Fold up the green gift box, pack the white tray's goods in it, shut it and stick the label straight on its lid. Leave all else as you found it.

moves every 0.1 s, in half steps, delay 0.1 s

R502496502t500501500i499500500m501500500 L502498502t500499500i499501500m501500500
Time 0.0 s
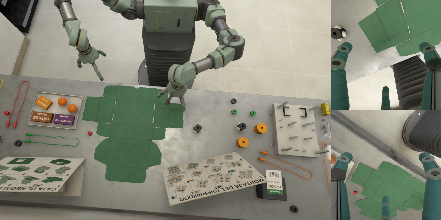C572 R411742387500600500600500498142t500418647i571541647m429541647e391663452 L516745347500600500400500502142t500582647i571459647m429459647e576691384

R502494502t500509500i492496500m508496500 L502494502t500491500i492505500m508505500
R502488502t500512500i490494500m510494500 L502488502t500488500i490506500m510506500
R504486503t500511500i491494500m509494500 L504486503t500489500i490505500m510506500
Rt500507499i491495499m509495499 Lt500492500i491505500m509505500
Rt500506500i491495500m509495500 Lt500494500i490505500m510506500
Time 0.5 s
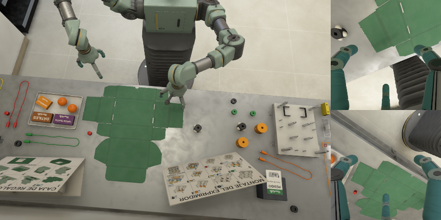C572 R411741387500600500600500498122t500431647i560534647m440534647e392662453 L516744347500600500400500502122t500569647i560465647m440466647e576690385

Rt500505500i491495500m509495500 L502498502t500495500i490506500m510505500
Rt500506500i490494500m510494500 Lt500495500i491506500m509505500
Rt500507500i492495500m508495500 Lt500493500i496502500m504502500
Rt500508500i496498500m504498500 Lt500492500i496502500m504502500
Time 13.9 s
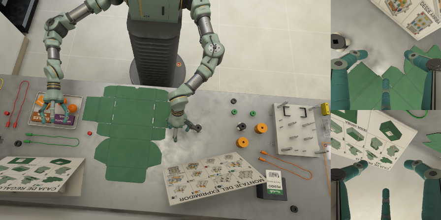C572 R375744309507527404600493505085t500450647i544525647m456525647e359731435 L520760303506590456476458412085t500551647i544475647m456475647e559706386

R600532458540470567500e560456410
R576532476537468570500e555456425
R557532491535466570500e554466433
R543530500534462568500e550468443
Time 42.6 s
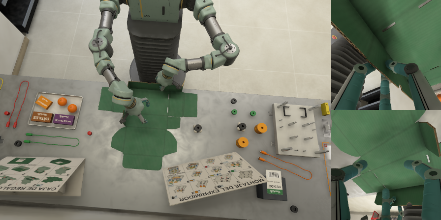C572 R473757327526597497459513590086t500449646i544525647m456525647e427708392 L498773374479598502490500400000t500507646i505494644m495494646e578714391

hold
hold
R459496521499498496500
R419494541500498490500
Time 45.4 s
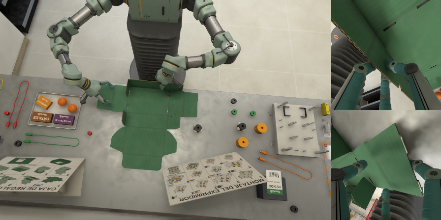C572 R421773358547588496462524589087t500449646i545526647m456525647e365726425 L498770374479598502490500400000t500508646i506494644m495494646e579712391

R516462501 L502520502
R522450500500500502500 L502514500
R537432499499500504500 L502510498
R553420498501500506500 L505510497
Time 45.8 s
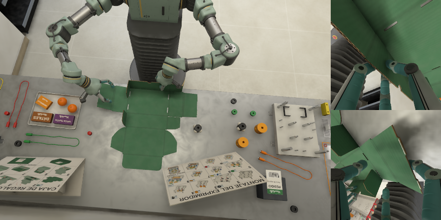C572 R423766358547588496462524589087t500449646i545526647m456525647e366722423 L498773375479598502490500400000t500507646i505494644m495494646e579714391

R570416497501500506500 L505510495
R582424496500500508500i498499500 L505510495
R591434495500500508500
R597446495500500510500 Lt500481488
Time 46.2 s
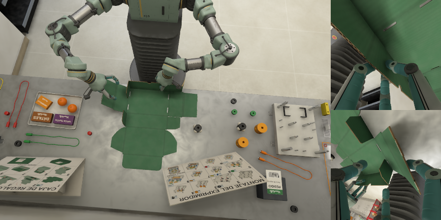C572 R436752357543590496461522590087t500449646i545526647m456525647e374713415 L498773374479598502490500400000t500507646i505494644m495494646e578714391

R601460495502500509500i497498500e569454448
R605472496500500508500
R601484495500500508500i497498500
R591488495500500508500
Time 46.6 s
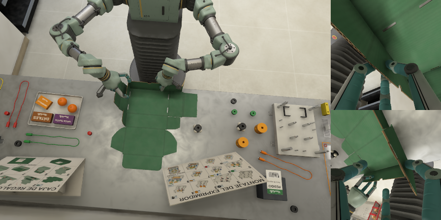C572 R454745356537593497460519590086t500449646i544525646m456525647e386705406 L498773374479598502490500400000t500507645i505494644m495494646e578714391

R553466498
R512438500
R491440502
Ri498500500
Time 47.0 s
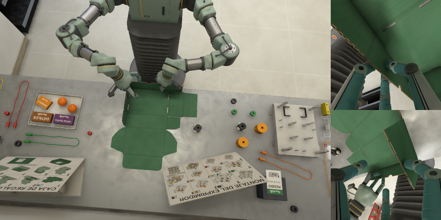C572 R462738355535594497460518590086t500449646i544525647m456525647e392699404 L498773374479598502490500400000t500507645i505494644m495494646e578714391

Ri500501500
R500498500i501501500
hold
hold
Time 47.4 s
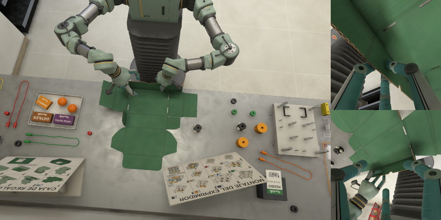C572 R461736355535594497460518590086t500449646i543525647m456525647e392698404 L498773374479598502490500400000t500507645i505494644m495494646e578714391

Ri501500500
R502498500
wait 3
R505520527503514505500t500508500i493496500m507496500
R508542553507530507500t500512500i489494500m510494500
R510556573510540510500t500512500m510494500
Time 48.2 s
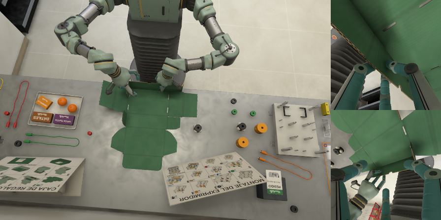C572 R462738358533594497464516592078t500453646i541523647m459524647e390699405 L498773374479598502490500400000t500507645i505494644m495494646e578714391

R510558575510542510500t500505500i493496499m507496499
R510558575512542511500t500502500i498499500m502499500
R508558573512542511500t500501500i499499500m501499500
R509558567511538508500
